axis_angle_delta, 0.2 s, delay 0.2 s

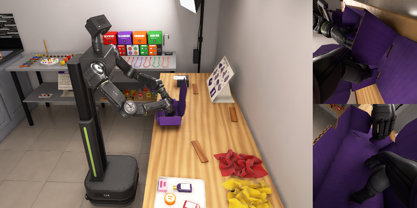R 525 -32 13, 1 2 -100, 24 97 2, 79, tips 14 -5 103, 18 86 105, 3 86 105, -11 85 102, -23 85 87. L 534 120 43, 64 4 -77, -7 100 0, 0, tips 13 -34 105, 18 -44 105, 2 -44 105, -10 -44 101, -26 -43 92. Base. Camera 567 -1558 1037, -7 86 -51, 100 7 -3

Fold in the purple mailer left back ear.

right position: -0.1 -0.2 -1.5; rotation: -0.77 0.57 0.28 1.4; gripper: 7.5; thumb: -0.6 0.3 0.0; index: 0.0 0.0 0.0; middle: 0.0 -0.1 0.2; ring: 0.0 0.0 0.0; little: 0.0 0.0 0.0
left position: -0.7 0.0 -1.7; rotation: -0.53 0.43 0.73 0.6; thumb: 0.8 -2.8 -1.5; index: -0.1 1.1 -0.5; middle: 0.1 0.7 -0.4; ring: 0.0 0.3 -0.1; little: 0.4 0.3 -0.1
